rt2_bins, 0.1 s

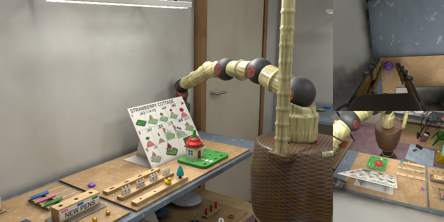R 865 -116 37, 0 0 -100, -98 -21 0, 48. Base. Camera -771 1320 645, 76 -61 -21, -63 -78 -1

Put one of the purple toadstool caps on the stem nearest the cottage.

0 128 128 127 128 128 128 204 128 128 128
